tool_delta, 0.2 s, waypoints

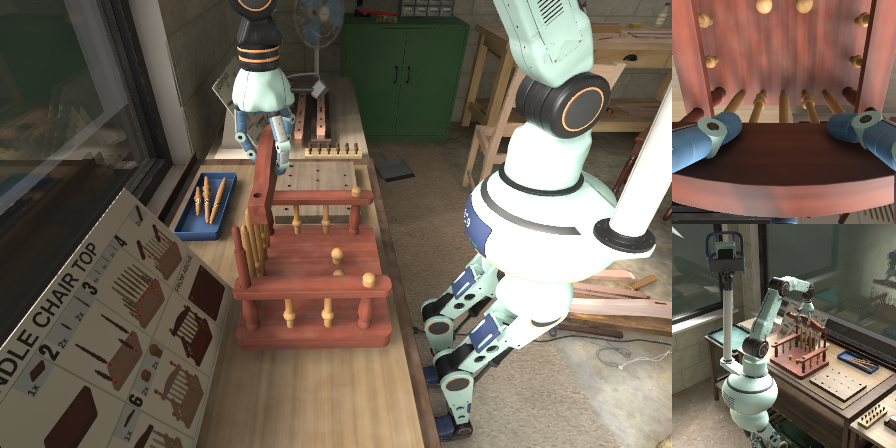R -110 307 592, 0 100 0, -47 0 -88, 50, tips 0 -42 146, 36 22 146, -13 7 149. Base. Camera 633, 1 61 79, 100 -1 0

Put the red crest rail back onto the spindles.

R472516500500499500485t500502500i494501499m511495495 B500500500
